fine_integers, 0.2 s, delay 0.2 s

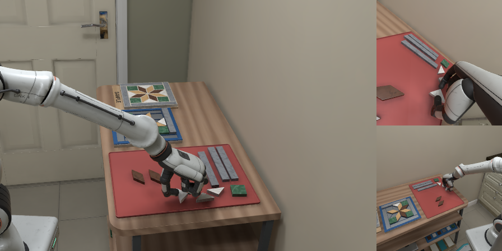R 569 200 25, 0 0 -100, 97 24 0, 12, tips 24 42 155, 25 88 156, 9 62 94, -14 58 84, -30 58 76. Base. Camera 520 -858 891, 4 86 -50, 100 -1 6
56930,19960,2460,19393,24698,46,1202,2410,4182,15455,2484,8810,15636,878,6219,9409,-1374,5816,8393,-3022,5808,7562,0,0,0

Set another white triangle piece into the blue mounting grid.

54792,24130,4875,19383,24709,31,0,2427,4496,15321,2584,8410,15536,878,6332,9293,-1427,5978,8256,-2963,5809,7506,-3,-5,0
